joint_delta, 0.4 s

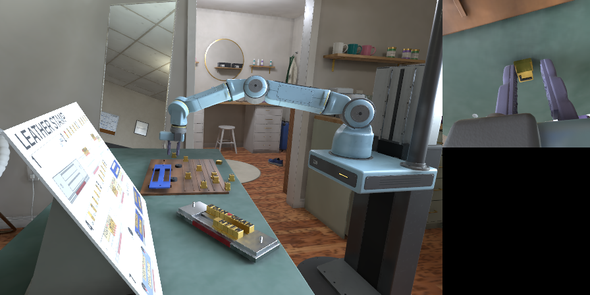R joints 27 75 21 40 -42 75 -119, 743 -251 24, 8 -1 -100, 99 -8 8, 26. Torso joints 526. Base. Camera 840 942 312, -24 -95 -21, -97 23 4

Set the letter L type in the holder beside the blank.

R499502500501500494504500 B500500500
